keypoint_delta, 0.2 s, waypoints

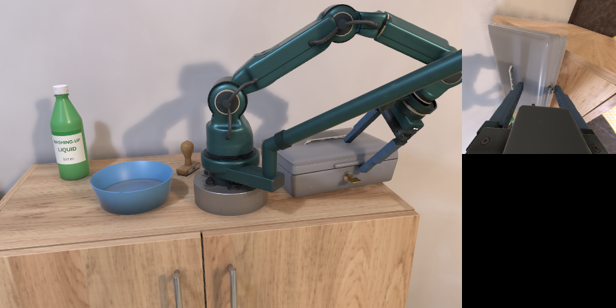R 252 283 767, -45 77 44, 25 59 -77, 64. Camera 360, -1 34 94, 100 3 0

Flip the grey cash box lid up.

R497499504499498504501503496
